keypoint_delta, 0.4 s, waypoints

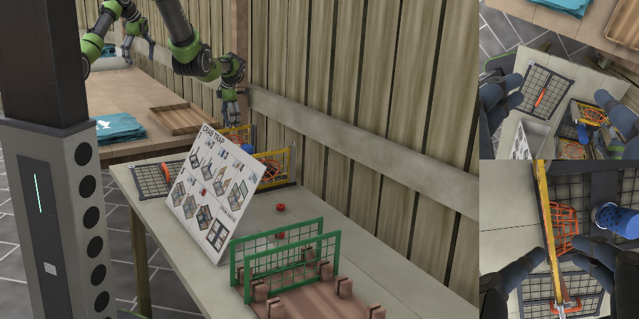R -38 635 1908, 8 98 -16, 45 -17 -88, 28, tips 0 -23 146, 12 22 146, -12 22 147. L -386 399 2002, 0 100 0, 76 0 65, 79, tips 0 49 146, 12 -48 147, -12 -48 147. Base. Camera 1582, 0 38 92, 100 0 0

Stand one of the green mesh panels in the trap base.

R609459400512500509536496515t500500500i500500500m500500500 L501500500503500502496500496t500500500i500500500m500500500 B500500500
